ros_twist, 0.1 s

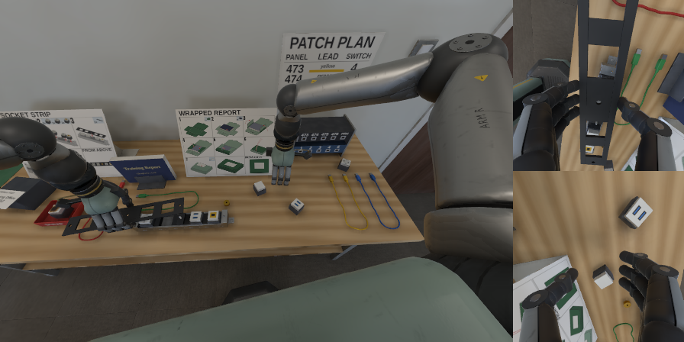R 524 -193 900, 0 0 -100, -96 29 0, 62, tips 0 -41 145, 23 39 146, 0 39 147, -23 39 147. L 451 337 921, 0 0 -100, 100 1 0, 53, tips 0 36 145, 23 -35 147, 0 -34 147, -23 -34 147. Base. Head -12 50. Camera 130 -15 1425, 62 -13 -77, -21 -98 0

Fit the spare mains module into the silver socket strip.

right_twist: {linear: {x: -0.009, y: -0.249, z: 0.000}, angular: {x: 0.02, y: -0.01, z: -0.36}}
right_gripper: {position: 0.062}
right_thumb: {thumb_x: 0.000, thumb_y: 0.000, thumb_z: 0.000}
right_index: {index_x: 0.000, index_y: 0.000, index_z: 0.000}
right_middle: {middle_x: 0.000, middle_y: 0.000, middle_z: 0.000}
right_ring: {ring_x: 0.000, ring_y: 0.000, ring_z: 0.000}
left_twist: {linear: {x: 0.000, y: 0.000, z: 0.000}, angular: {x: 0.00, y: 0.00, z: 0.00}}
left_gripper: {position: 0.038}
left_thumb: {thumb_x: 0.000, thumb_y: 0.000, thumb_z: 0.000}
left_index: {index_x: 0.000, index_y: 0.000, index_z: 0.000}
left_middle: {middle_x: 0.000, middle_y: 0.000, middle_z: 0.000}
left_ring: {ring_x: 0.000, ring_y: 0.000, ring_z: 0.000}
cmd_vel: {linear: {x: 0.000, y: 0.000}, angular: {z: 0.00}}
head: {pan: 0.00, tilt: 0.00}
